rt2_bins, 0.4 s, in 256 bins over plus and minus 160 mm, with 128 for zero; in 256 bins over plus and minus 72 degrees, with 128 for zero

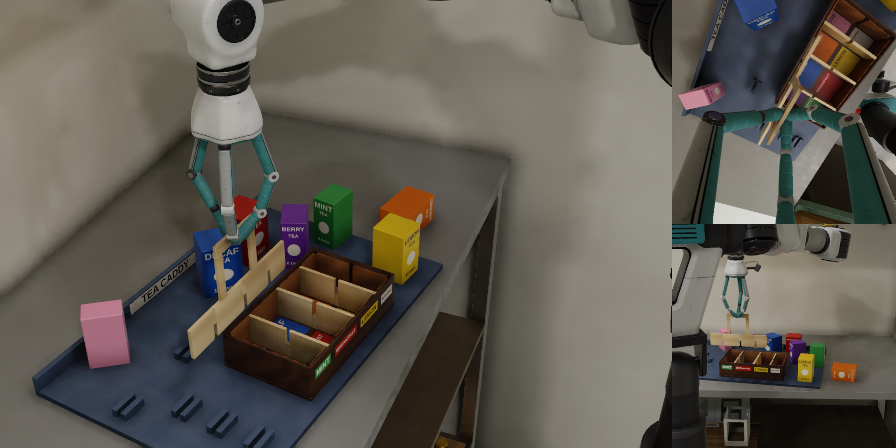R 488 -327 205, 1 0 -100, -81 58 0, 1, tips 0 -7 198, 5 5 197, -3 5 198. Base. Camera 445 659 869, -7 -83 -55, -100 9 0

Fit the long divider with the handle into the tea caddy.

0 70 111 126 128 128 128 232 128 128 128 128 128 128 128 128 128 128 128 128
